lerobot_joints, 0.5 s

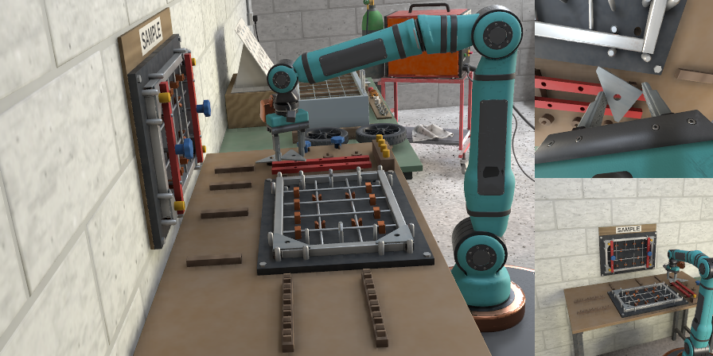R joints 4 -7 111 0 76 59, 579 -42 79, 0 -1 -100, 89 45 0, 61. Camera 380 1728 663, 14 -93 -34, -99 -12 -8
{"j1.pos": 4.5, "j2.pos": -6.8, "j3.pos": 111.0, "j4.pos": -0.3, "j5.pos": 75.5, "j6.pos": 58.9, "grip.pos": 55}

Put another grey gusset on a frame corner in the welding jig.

{"j1.pos": 0.8, "j2.pos": -6.3, "j3.pos": 110.5, "j4.pos": -0.4, "j5.pos": 75.8, "j6.pos": 87.6, "grip.pos": 46}
